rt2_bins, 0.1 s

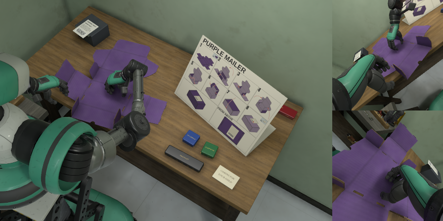R 514 -26 817, 0 0 -100, -9 100 0, 42, tips 15 18 124, 21 76 125, 4 75 125, -13 76 122, -28 78 110. L 343 134 914, 6 -12 -99, -94 31 -9, 40, tips 15 -19 124, 21 -74 125, 4 -74 125, -12 -74 122, -27 -76 109. Base. Camera -241 -602 2103, 50 22 -84, 41 -91 0

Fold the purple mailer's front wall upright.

0 128 128 128 128 128 128 134 128 128 128 128 128 128 128 128 128 128 128 128 128 128 128 127 118 123 132 123 141 146 128 128 128 128 128 128 128 128 128 128 128 128 128 128 128 128 128 128
